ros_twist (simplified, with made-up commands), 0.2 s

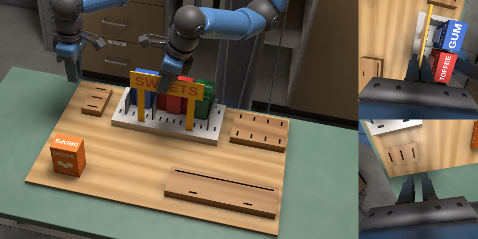R 601 -220 154, 0 0 -100, 96 29 0, 20. L 542 29 181, 8 -25 -97, -96 -28 0, 7. Base. Camera 1453 538 1078, -64 -32 -70, -49 87 5

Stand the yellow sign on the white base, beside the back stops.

right_twist: {linear: {x: 0.000, y: 0.000, z: 0.000}, angular: {x: 0.00, y: 0.00, z: 0.00}}
right_gripper: {position: 0.020}
left_twist: {linear: {x: 0.004, y: 0.005, z: -0.027}, angular: {x: 0.00, y: 0.00, z: 0.00}}
left_gripper: {position: 0.000}
cmd_vel: {linear: {x: 0.000, y: 0.000}, angular: {z: 0.00}}
